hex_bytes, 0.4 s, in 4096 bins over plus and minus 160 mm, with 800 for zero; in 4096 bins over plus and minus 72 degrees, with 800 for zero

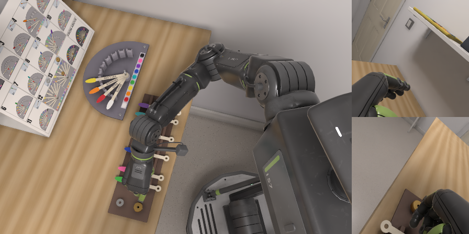R -98 1007 186, 1 100 0, -27 0 -96, 5, tips 17 32 106, 18 61 108, 7 44 74, -10 40 66, -21 39 60. L -167 623 -103, -80 35 48, 51 -3 86, 96, tips 15 12 123, 21 -106 124, 4 -106 125, -13 -107 122, -28 -104 102. Base. Camera 1035, -1 93 37, 100 1 0

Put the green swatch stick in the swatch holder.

8007F98DE800800800FD77FF8418008007C1801800800800800800800800800800800800800800800800000800800800800800800800800800800800800800800800800800800
